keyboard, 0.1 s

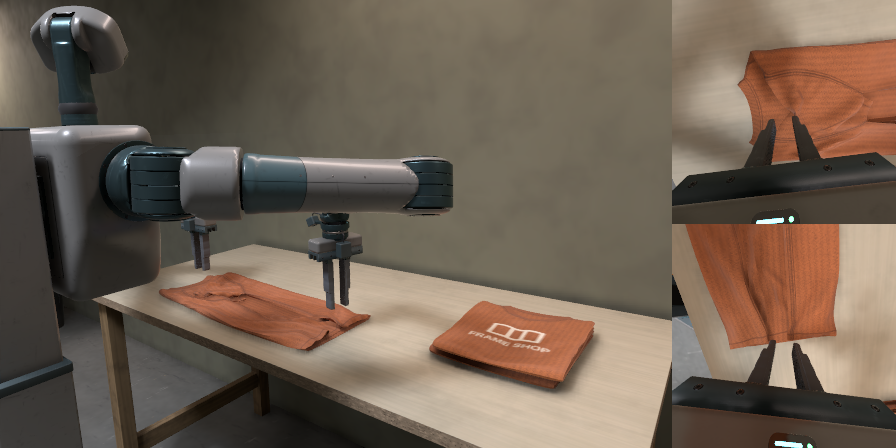R -9 420 1138, 0 100 0, 83 0 56, 31. L -446 420 1510, 0 100 0, 77 0 -63, 31. Base. Camera 503, -1 19 98, 100 3 0

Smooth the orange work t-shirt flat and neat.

R> d2 r3 w4 e4 L> d3 r4 w6
